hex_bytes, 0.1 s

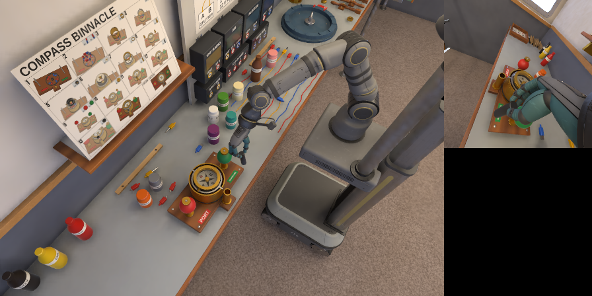R 81 894 544, 20 97 -12, -83 10 -54, 12, tips 13 25 104, 20 49 105, 6 50 105. Base. Camera 1069, 1 85 53, 100 -1 0

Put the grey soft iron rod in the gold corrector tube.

8B88EA7F67B978383CFFF800800800800800800800800800800800800
